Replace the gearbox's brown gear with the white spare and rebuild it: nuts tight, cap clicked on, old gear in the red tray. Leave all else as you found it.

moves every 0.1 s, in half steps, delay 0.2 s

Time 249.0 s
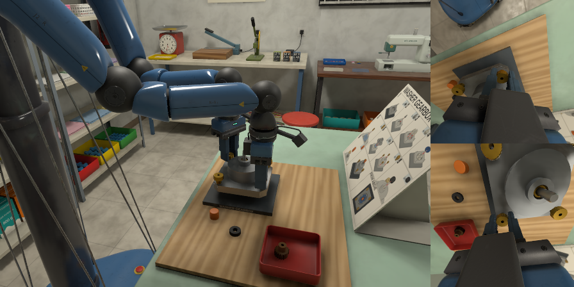C526 R527613413500600500523500597026e448545405 L507613450500600500576500565025e438556489

R498500500500596500500 L500500500500596500500
R498500500500610500500 L500500500500610500500
R498500500500610500500 L500500500500610500500
R498500500500612500500 L500500500500612498500
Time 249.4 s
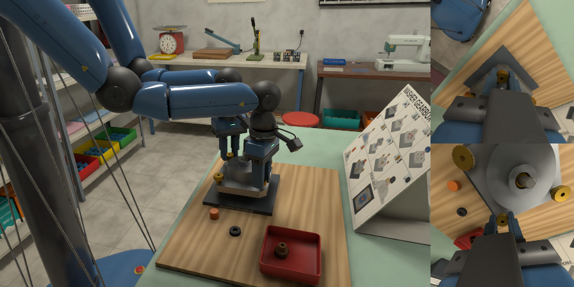C526 R527613413500600500565500576026e447545405 L507613450500600500597500524025e438556489

R498500500500612500500 L500500500500612498500
R498500500500612500500 L500500500500612500500
R498500500500612500500 L500500500500612500500
R498500500500610500500 L500500500500612500500
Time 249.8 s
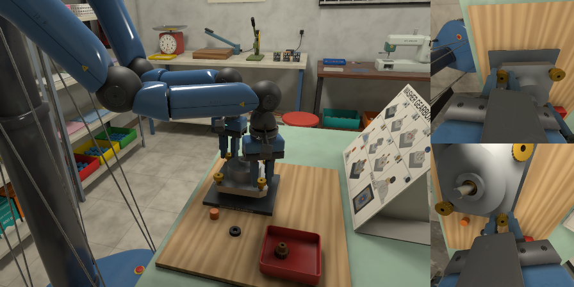C526 R527613413500600500600500501026e448545405 L508613450500600500581500442025e438556489

R498500500500610500500 L498500500500610500500
R498500500500612500500 L498500500500610498500
R498500500500612500500 L498500500500612498500
R498500500500612500500 L498500500500612500500
